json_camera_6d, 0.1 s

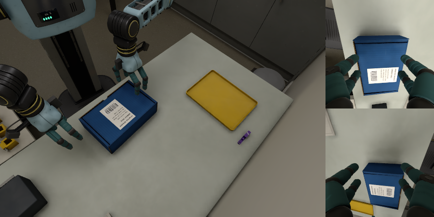R -292 70 607, 19 53 82, -71 -51 49, 81, tips 19 -48 131, 19 49 131, -19 49 131, -19 -49 131. L -114 -95 733, -3 62 79, 75 53 -40, 80, tips 18 48 131, 19 -48 131, -19 -48 131, -19 47 131. Base. Camera 739, 6 -51 -86
{"right": {"position": [-0.292, 0.070, 0.607], "rotation": [-0.678, 0.678, -0.285, -0.711, -0.505, 0.489], "gripper": 0.081, "thumb": [0.019, -0.048, 0.131], "index": [0.019, 0.049, 0.131], "middle": [-0.019, 0.049, 0.131], "ring": [-0.019, -0.049, 0.131]}, "left": {"position": [-0.114, -0.095, 0.733], "rotation": [0.665, -0.577, 0.474, 0.746, 0.535, -0.396], "gripper": 0.080, "thumb": [0.018, 0.048, 0.131], "index": [0.019, -0.048, 0.131], "middle": [-0.019, -0.048, 0.131], "ring": [-0.019, 0.047, 0.131]}, "base": [0.000, 0.000, 0.000]}

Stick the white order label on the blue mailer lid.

{"right": {"position": [-0.292, 0.070, 0.607], "rotation": [-0.678, 0.677, -0.285, -0.711, -0.506, 0.489], "gripper": 0.081, "thumb": [0.019, -0.049, 0.131], "index": [0.019, 0.049, 0.131], "middle": [-0.019, 0.049, 0.131], "ring": [-0.019, -0.049, 0.131]}, "left": {"position": [-0.062, -0.141, 0.753], "rotation": [0.665, -0.551, 0.504, 0.747, 0.495, -0.444], "gripper": 0.081, "thumb": [0.018, 0.049, 0.131], "index": [0.019, -0.049, 0.131], "middle": [-0.019, -0.048, 0.131], "ring": [-0.019, 0.048, 0.131]}, "base": [0.000, 0.000, 0.000]}
